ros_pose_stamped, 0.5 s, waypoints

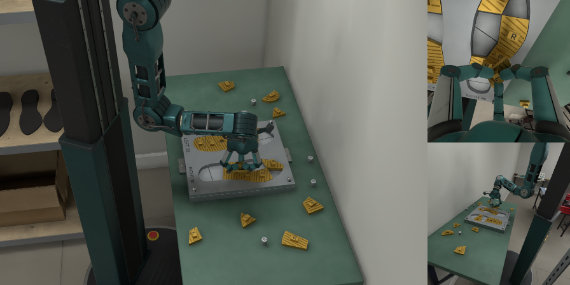R 315 70 78, 0 -1 -100, 30 -95 1, 16, tips 0 -19 136, 10 6 136, -16 9 136. Base. Camera 629 -1075 1339, -24 67 -70, 94 33 0
pose: {position: {x: 0.3155, y: 0.0695, z: 0.0776}, orientation: {x: 0.989, y: 0.151, z: -0.002, w: 0.007}}
gripper: {position: 0.0159}
thumb: {thumb_x: 0.0000, thumb_y: -0.0187, thumb_z: 0.1357}
index: {index_x: 0.0097, index_y: 0.0056, index_z: 0.1356}
middle: {middle_x: -0.0164, middle_y: 0.0095, middle_z: 0.1359}
base: {forward: 0.0000, left: 0.0000, turn_left: 0.000}

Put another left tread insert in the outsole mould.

pose: {position: {x: 0.3368, y: 0.2137, z: 0.0751}, orientation: {x: 0.903, y: 0.430, z: 0.006, w: -0.004}}
gripper: {position: 0.0014}
thumb: {thumb_x: 0.0000, thumb_y: 0.0002, thumb_z: 0.1217}
index: {index_x: -0.0123, index_y: -0.0064, index_z: 0.1126}
middle: {middle_x: 0.0086, middle_y: -0.0045, middle_z: 0.1129}
base: {forward: 0.0002, left: 0.0000, turn_left: 0.000}
